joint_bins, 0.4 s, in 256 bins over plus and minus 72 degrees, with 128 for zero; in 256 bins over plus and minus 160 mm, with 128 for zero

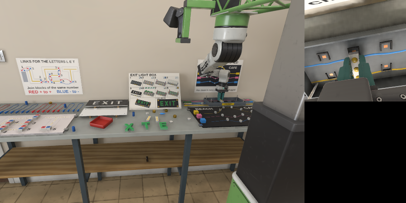R joints 4 65 78 45 -64 -80 -48, 851 -325 39, 0 0 -100, -1 -100 0, 17. Torso joints 549. Base. Camera -453 454 537, 93 -12 -36, -12 -99 2

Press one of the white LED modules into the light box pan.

130 126 128 124 130 131 130 0 128 128 128 128
